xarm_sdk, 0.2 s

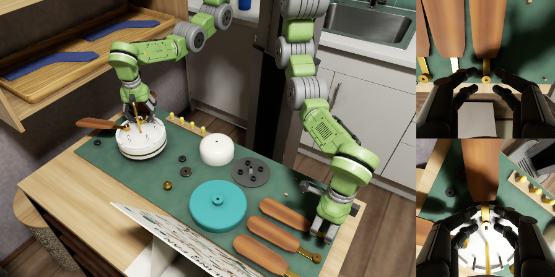R 519 -69 99, -9 -8 -99, -81 59 3, 28, tips 19 -22 146, 18 22 147, -18 23 146, -18 -22 146. L 337 593 55, 0 0 -100, -95 -31 0, 29, tips 19 23 146, 18 -22 146, -18 -22 147, -18 22 146. Base. Camera 812 760 786, -41 -59 -69, -81 59 -3
right.set_servo_cartesian([519.3, -69.3, 98.8, 178.5, -6.9, -126.1])
right.set_gripper_position(190)
right.move_thumb(18.7, -21.9, 146.3)
right.move_index(18.4, 22.3, 146.9)
right.move_middle(-18.4, 22.6, 146.4)
right.move_ring(-18.4, -22.2, 146.5)
left.set_servo_cartesian([336.8, 593.4, 55.5, 179.9, 0.1, -71.9])
left.set_gripper_position(194)
left.move_thumb(18.6, 22.6, 146.2)
left.move_index(18.4, -22.2, 146.5)
left.move_middle(-18.4, -21.8, 146.8)
left.move_ring(-18.4, 21.8, 146.2)
base.move(0.0, 0.0, 0.0)

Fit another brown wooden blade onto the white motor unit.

right.move_thumb(18.7, -22.0, 146.3)
right.move_index(18.4, 23.0, 146.8)
right.move_ring(-18.4, -21.8, 146.5)
left.set_servo_cartesian([336.6, 592.5, 53.4, 179.9, 0.1, -71.9])
left.set_gripper_position(193)
left.move_thumb(18.6, 22.5, 146.2)
left.move_index(18.4, -22.7, 146.5)
left.move_middle(-18.4, -22.4, 146.4)
left.move_ring(-18.4, 22.0, 146.1)
base.move(-0.2, 0.1, 0.0)
